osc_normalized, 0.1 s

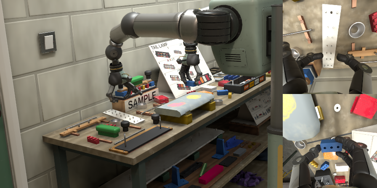R 509 -348 112, 1 0 -100, 99 -16 1, 52, tips 0 -31 145, 23 22 145, 0 39 147, -23 23 145. L 662 37 87, -2 -8 -100, 26 96 -9, 32, tips 0 26 129, 23 -101 130, 0 -24 130, -23 -103 129. Base. Camera -563 1442 585, 60 -76 -25, -79 -60 -6

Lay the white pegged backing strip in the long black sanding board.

[0.001, -0.002, -0.001, 0.000, 0.000, 0.000, 0.41, 0.000, 0.000, 0.000, 0.000, -0.007, 0.001, 0.000, -0.003, -0.006, 0.000, -0.010, 0.001, 0.009, -0.020, -0.048, -0.006, 0.000, 0.015, 0.48, 0.000, 0.000, 0.000, 0.000, 0.000, 0.000, 0.000, 0.000, 0.000, 0.000, 0.000, 0.000, 0.000, 0.000, 0.000]
